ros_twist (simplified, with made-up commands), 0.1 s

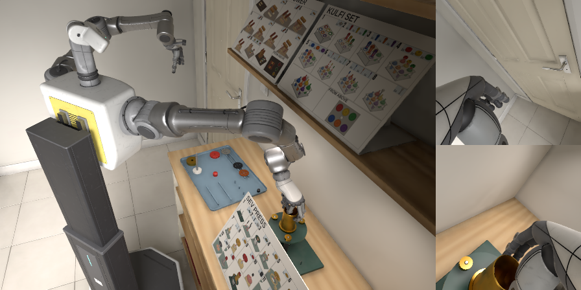R 271 -708 191, 1 0 -100, -48 -88 -1, 48, tips 13 18 134, 26 82 135, 7 83 135, -11 46 60. L 662 82 488, 0 0 -100, -94 -35 0, 104, tips 9 10 133, 25 -112 135, 6 -113 135, -11 -113 131. Base. Camera -555 -843 1083, 70 40 -59, 49 -87 1

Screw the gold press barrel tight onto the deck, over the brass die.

right_twist: {linear: {x: 0.000, y: 0.000, z: 0.000}, angular: {x: 0.02, y: 0.03, z: -1.97}}
right_gripper: {position: 0.034}
right_thumb: {thumb_x: 0.000, thumb_y: 0.000, thumb_z: 0.000}
right_index: {index_x: 0.000, index_y: 0.000, index_z: 0.000}
right_middle: {middle_x: 0.000, middle_y: 0.000, middle_z: 0.000}
right_ring: {ring_x: 0.000, ring_y: 0.000, ring_z: 0.000}
left_twist: {linear: {x: 0.000, y: 0.000, z: 0.000}, angular: {x: 0.00, y: 0.00, z: 0.00}}
left_gripper: {position: 0.104}
left_thumb: {thumb_x: 0.000, thumb_y: 0.000, thumb_z: 0.000}
left_index: {index_x: 0.000, index_y: 0.000, index_z: 0.000}
left_middle: {middle_x: 0.000, middle_y: 0.000, middle_z: 0.000}
left_ring: {ring_x: 0.000, ring_y: 0.000, ring_z: 0.000}
cmd_vel: {linear: {x: 0.000, y: 0.000}, angular: {z: 0.00}}
